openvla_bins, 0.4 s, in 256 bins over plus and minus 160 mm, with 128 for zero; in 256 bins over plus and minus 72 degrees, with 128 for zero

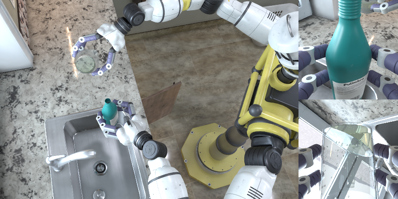R -318 -191 1335, -72 66 21, 69 69 22, 97, tips 30 -62 234, 29 60 234, -29 64 234, -29 -65 234. L -199 65 1329, -67 -47 58, 72 -60 35, 69, tips 30 49 234, 29 -46 233, -29 -49 234, -29 51 235. Camera 2199, 7 -43 -90

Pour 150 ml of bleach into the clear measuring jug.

154 164 88 145 119 122 103 128 128 128 128 128 128 128 128 128 128 128 128 128 128 128 128 128 128 69 128 128 128 128 128 128 128 128 128 128 128 128
